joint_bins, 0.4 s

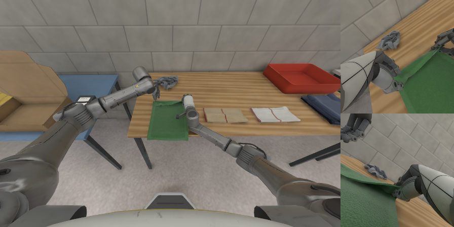R joints 32 24 -52 75 -52 -42 101, 774 -103 38, 72 6 -69, 69 1 72, 0, tips 17 44 135, 26 54 136, 4 52 135, -11 51 131. L joints 57 34 -54 89 47 -72 55, 741 96 93, -16 -11 -98, -98 13 14, 24, tips 15 -30 134, 25 -70 135, 6 -71 135, -11 -71 131. Torso joints 727. Base. Head 0 49. Camera 134 0 623, 66 0 -75, 0 -100 0

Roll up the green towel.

128 128 128 128 128 128 128 0 128 128 128 128 128 128 128 128 128 128 128 128 128 127 128 129 125 125 135 59 128 128 128 128 128 128 128 128 128 128 128 128 128 128 128 128 128 128
